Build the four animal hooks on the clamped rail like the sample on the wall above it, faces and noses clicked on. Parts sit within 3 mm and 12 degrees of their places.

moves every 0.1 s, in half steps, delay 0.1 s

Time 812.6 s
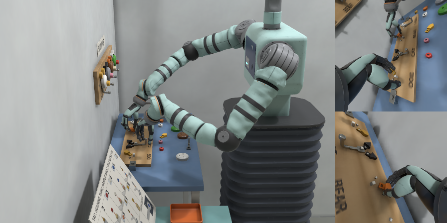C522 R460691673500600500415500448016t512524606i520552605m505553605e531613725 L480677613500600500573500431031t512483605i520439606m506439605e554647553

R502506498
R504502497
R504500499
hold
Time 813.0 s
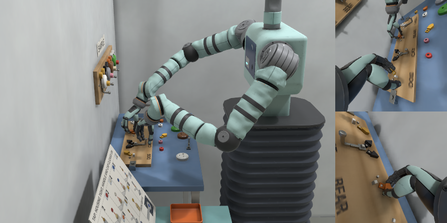C522 R460693673500600500415500448016t512524606i520553605m505553605e531614724 L480677613500600500573500431031t512483605i520439606m506439605e554647553

hold
R502498500500498500500t500502499i499497499m500496499
Rt500501500i500499500m500499500
Rt500499500i500501500m500501500
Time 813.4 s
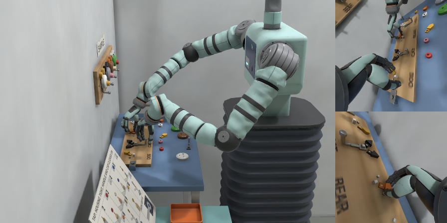C522 R460694673500600500415500447016t512524606i520553605m505553605e531614724 L480677613500600500573500431031t512483605i520439606m506439605e554647553

R502496500500502500500m500502500
Rt500499500i500502500m500502500
R504492499t500498500i500503500m500503500
R504482499t500494499i500506500m500506500
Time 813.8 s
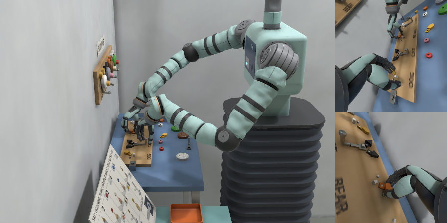C522 R460694673501600500415501448020t512522606i520554605m505555605e531614724 L480677613500600500573500431031t512483605i520439606m506439605e554647553

R502468500t500493499i500507500m500507500
R502446498t500496499i500504500m500504500
R504430499
R504438499t500501499
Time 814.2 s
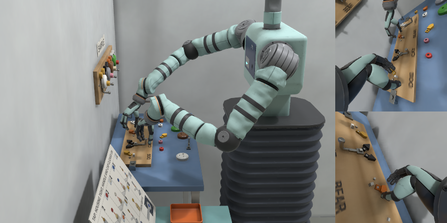C522 R460687673500600500415500448032t512516605i520561605m505561605e531610726 L480677613500600500573500431031t512483605i520439606m506439605e554647553

R504456499
R502476498
hold
hold
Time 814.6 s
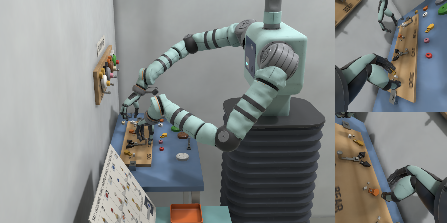C522 R460677673500600500415500448031t512517604i520561605m505561605e531605730 L480677613500600500573500431031t512483605i520439606m506439605e554647553

hold
R504496499
Re508524500
Re520554500
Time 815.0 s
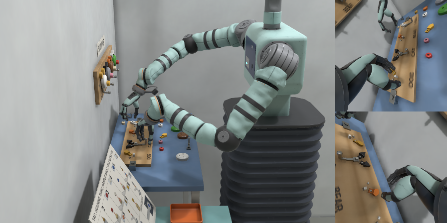C522 R460677673500600500415500448031t512517604i520561605m505561605e531605730 L480677613500600500573500431031t512483605i520439606m506439605e554647553

Re527570494
R502498500e528572488
Re529572480
Re527572472
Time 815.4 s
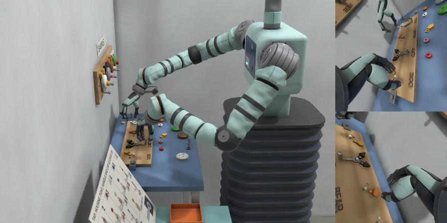C522 R460677673501600500415501448031t512517604i520561605m505561605e536618729 L480677613500600500573500431031t512483605i520439606m506439605e554647553

Re527570464
Re526566456
R502496498e524562446
Re522556436
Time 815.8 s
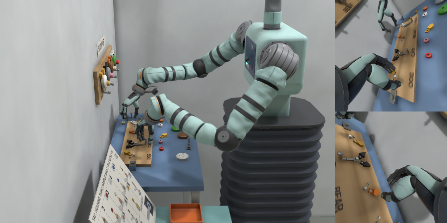C522 R460677673501600500415501448031t512517604i520561605m505561605e543633722 L480677613500600500573500431031t512483605i520439606m506439605e554647553

Re521550431
Re515534442
R502498498
hold
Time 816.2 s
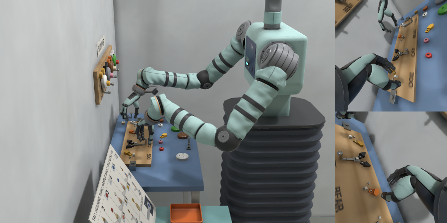C522 R460678673501600499415501448031t512517604i520561605m505561605e547644709 L480677612500600500573500431031t512483605i520439606m506439605e554647553

hold
hold
B501498497
B502493485
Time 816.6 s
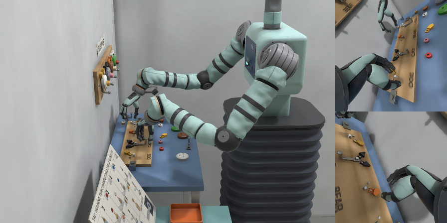C522 R460678673501600500415501448031t512517604i520561605m505561605e547644708 L480677613500600500573500431031t512483605i520439606m506439605e554647553

R502496502 B502485469
B503476453
B504470442
B505468436
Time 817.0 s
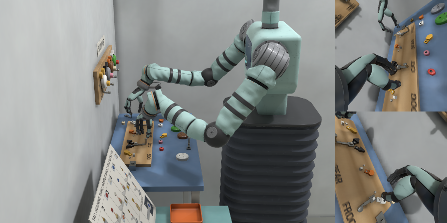C522 R464677695501600501409501458031t512517604i520561605m505561605e553644719 L478677633500600500565500424031t512483605i520439606m506439605e546647564

B504467435
B504469440
B504475450
B503482463
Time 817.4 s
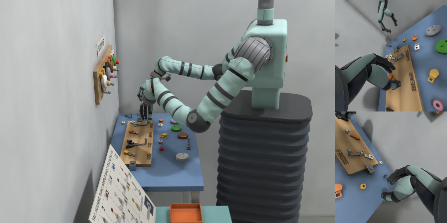C522 R479678739500600499403500477031t512517604i520561605m505561605e573644744 L480677675499600499548500412031t512483605i520439606m506439605e531647594

L500498490 B501490480
hold
hold
hold
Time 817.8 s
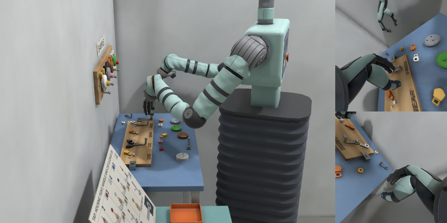C522 R483677745500600500402500480031t512517604i520561605m505561605e577644748 L481677681499600500545500410031t512483605i520439606m506439605e529647599

hold
hold
hold
hold
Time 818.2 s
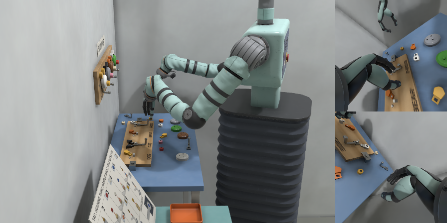C522 R482677744501600500402501480031t512517604i520561605m505561605e576644748 L481677681500600500545500411031t512483605i520439606m506439605e529647599

hold
L502498498500498500500t501498500i500502500
L505498505500490500500t501496500m500501500
L513500516500476500500t501492498i500504499m500503499
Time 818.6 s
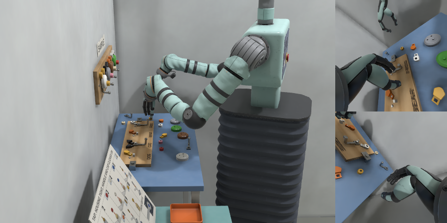C522 R482677744501600500402501480031t512517604i520561605m505561605e576644748 L481677681500600500546500411029t512482605i520440606m506439605e529647599

L523502532500454500500t500499500i500500499m500502500
L531504545500436500500t500502500i500499500e526516550
L537506552500426502500e513502553
L537512554500422502500e504494562
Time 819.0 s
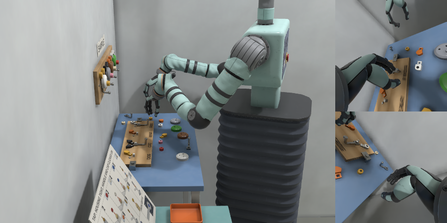C522 R482677744501600500402500480031t512517604i520561605m505561605e576644748 L487679690501600500581499441026t513480604i520441605m506441605e535650610

L535526550500426502500e515496574
L529538543500436502500e534502579
L520540527500460502500e529500553
L512536510500484502500
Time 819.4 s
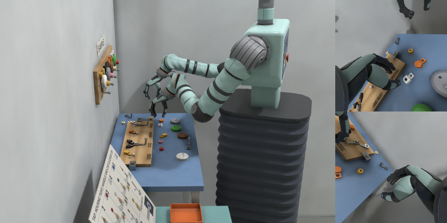C522 R482677744501600500402501480031t512517604i520561605m505561605e576644748 L492686699500600500598500480027t513481604i520441605m506441605e538650622

L504518499
L501504496
hold
hold
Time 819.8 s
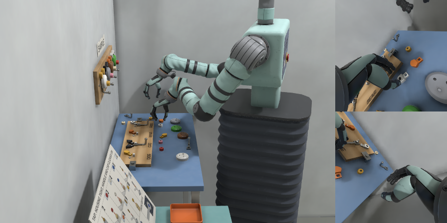C522 R482677744501600500402500480031t512517604i520561605m505561605e576644748 L493690699500600500599500484027t513481604i520441605m506441605e540650624

hold
hold
hold
L500498500
hold
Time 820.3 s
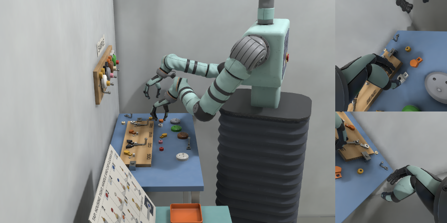C522 R482677744500600500402500480031t512517604i520561605m505561605e576644748 L493690700500600500599500484027t513481604i520441605m506441605e540650624

L502496498
hold
hold
L502516498
L504532497
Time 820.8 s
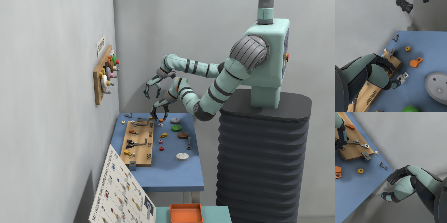C522 R482677744500600500402500480031t512517604i520561605m505561605e576644748 L493692700500600500599500484027t513481604i520441605m506441605e540650625

L504530497
L502522498
L500512498
L502506498502498498500
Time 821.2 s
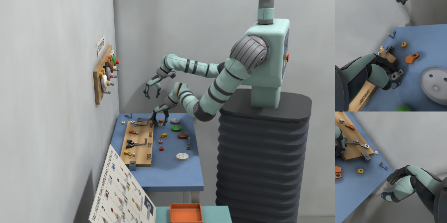C522 R482677744500600500402500480031t512517604i520561605m505561605e576644748 L493696700499600500599501484027t513481604i520441605m505442605e540650624

Lm500499501
L502506498500500498500
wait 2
Lt500498500i500503500m500502501
Lt500495500i500505500m500504500
